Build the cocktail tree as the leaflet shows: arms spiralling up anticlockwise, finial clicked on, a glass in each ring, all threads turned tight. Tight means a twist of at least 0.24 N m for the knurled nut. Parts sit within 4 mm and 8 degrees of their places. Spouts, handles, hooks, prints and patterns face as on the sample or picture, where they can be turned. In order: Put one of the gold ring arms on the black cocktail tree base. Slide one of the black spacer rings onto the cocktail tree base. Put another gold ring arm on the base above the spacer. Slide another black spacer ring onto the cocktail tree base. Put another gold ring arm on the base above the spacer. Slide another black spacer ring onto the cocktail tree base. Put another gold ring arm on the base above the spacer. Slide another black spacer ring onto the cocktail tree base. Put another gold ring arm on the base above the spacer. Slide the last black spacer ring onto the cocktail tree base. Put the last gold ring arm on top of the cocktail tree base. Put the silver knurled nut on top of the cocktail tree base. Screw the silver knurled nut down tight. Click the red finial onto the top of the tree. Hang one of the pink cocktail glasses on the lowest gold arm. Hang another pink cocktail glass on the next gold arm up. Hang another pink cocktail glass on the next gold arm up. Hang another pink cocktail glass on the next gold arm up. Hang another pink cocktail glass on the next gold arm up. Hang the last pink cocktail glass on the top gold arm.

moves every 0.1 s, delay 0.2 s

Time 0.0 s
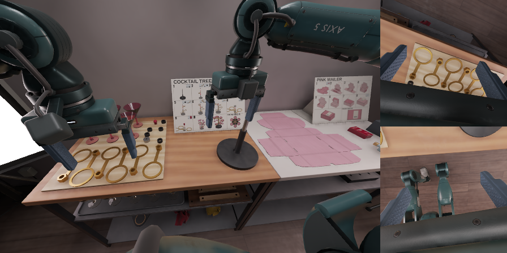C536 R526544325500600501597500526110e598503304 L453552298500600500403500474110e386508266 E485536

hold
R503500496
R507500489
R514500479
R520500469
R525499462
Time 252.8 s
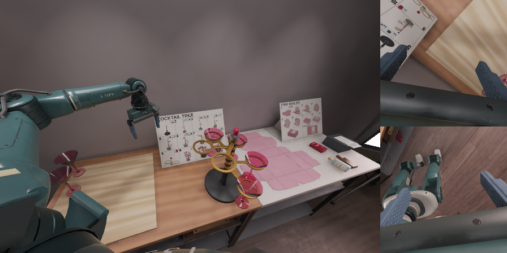C534 R576544246500600501591500457110e625514195 L442589374501600499434500425110e396533315 E525534

L447510488500487500500
L448512488500487500500
L448513487500486500500
L449513486500486501500
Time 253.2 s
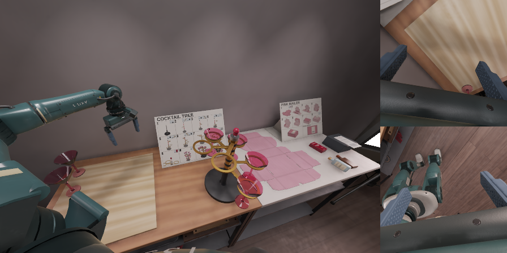C534 R576544246500600501591500457110e625514195 L418594369501600499450500413110e385537302 E525534

L450514485500486501500
L450515484500486500500
L450515483500486500500
L450515483500485501500
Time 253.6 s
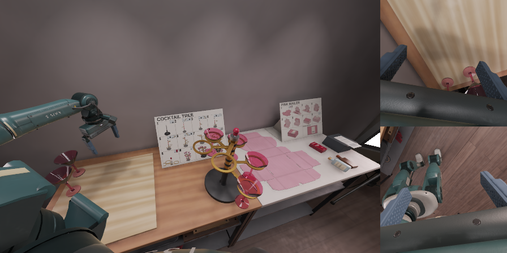C534 R576544246500600501591500457110e625514195 L395600363501600500470500405110e378540290 E525534

L450516483500484501500e494505479
L450516482500485500500e495506482
L450515481500485500500e496505484
L451515480500484501500
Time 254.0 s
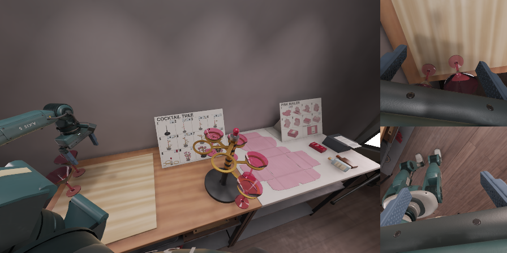C534 R576545246500600501591500457110e625515195 L370608354501600500496500400110e375542281 E525534

L453515480500484501500
L456514480500485501500
L467510484500488500500
L478507488500492500500
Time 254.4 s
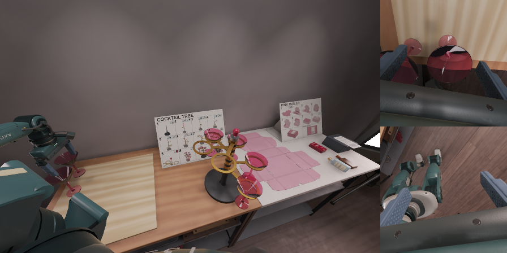C534 R576545246500600501591500457110e626515195 L352614346500600500517500401110e374543276 E525534

L489503494500496501500
hold
hold
L500500500
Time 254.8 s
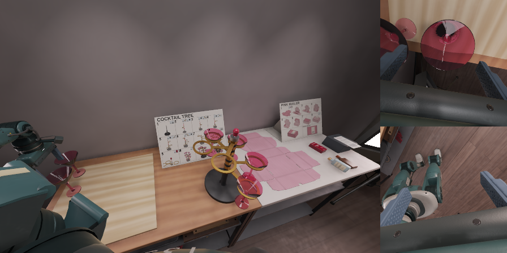C534 R576545246500600501591500457110e626515195 L346616343500600500525500403110e374543275 E525534

L500501499
L502507497
L505513496e499505498
L504518497e500507500
L502521499e501504504
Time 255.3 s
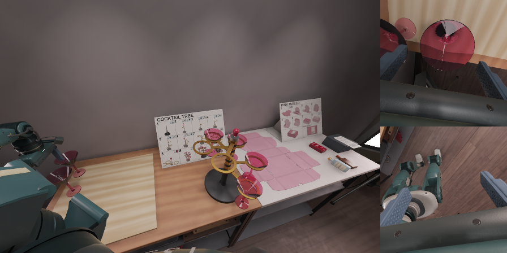C534 R576545246500600501591500457110e625515195 L347618342500600500525500403110e374544274 E525534

L500519500
L500515500500500500497
L500508500
L500502500
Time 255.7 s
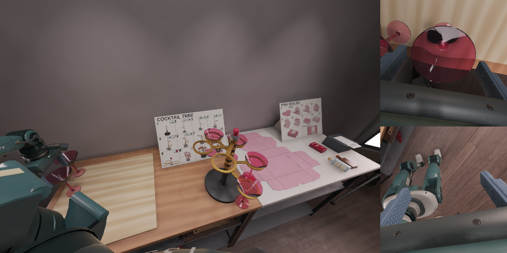C534 R576545246500600501591500457110e626514195 L348626341500600500525500403110e374545277 E525534

L501500500500500500497
hold
L500500500500500500497
hold
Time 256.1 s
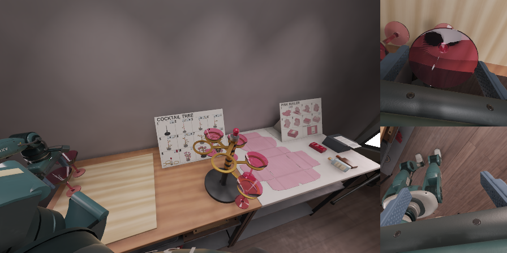C534 R576545246500600501591500457110e625514195 L348627341500600500525500403104e374545277 E525534

L500500500500500500497
hold
L500500500500500500497
hold
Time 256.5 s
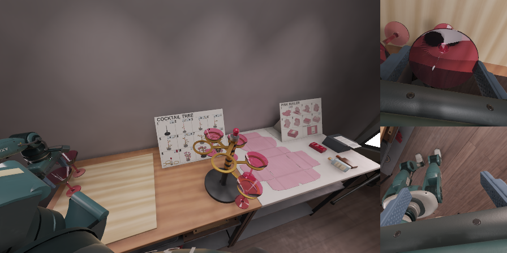C534 R576545246500600501591500457110e625514195 L348627341500600500525500403098e374545277 E525534

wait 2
L500491500
L501482500
L505474501
L512470503500501500500
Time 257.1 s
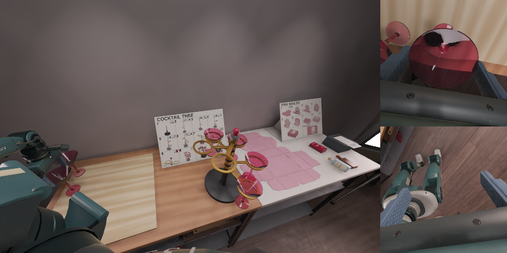C534 R576545246500600501591500457110e626514195 L348624341500600500525500403097e374544275 E525534

L526470508500502500500
L538474511500502500500e499499497
L544476514500502499500e500500502
L545478514500502499500e501499507
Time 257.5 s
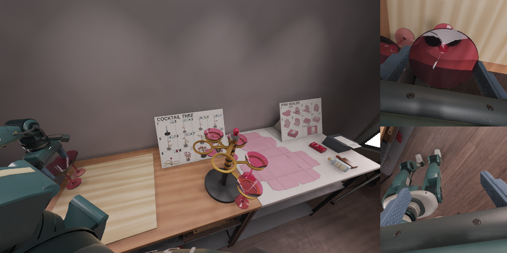C534 R576544246500600501591500457110e626514195 L359611344500600500522500403097e373542272 E525534

L546479514500502500500e502500510
L546479514500502500500
L546481513500502499500
L548481513500502499500
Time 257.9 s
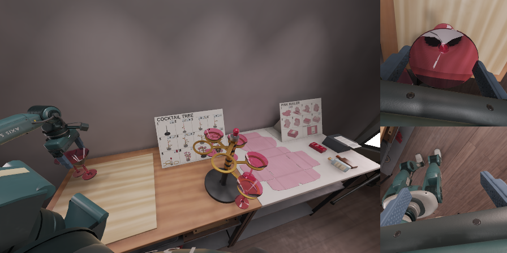C534 R576545246500600501591500457110e626515195 L379602351500600500520500402097e374542276 E525534

L547480512500502500500
L547479511500502500500
L547480509500502499500
L548480507500502499500
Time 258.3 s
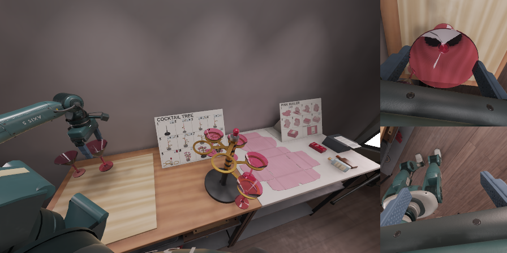C534 R576545246500600501591500457110e626515195 L400593356500600500517500401097e376540285 E525534

L547479506500502500500
L548478505500502500500
L548479503500502500500
L548479502500502500500
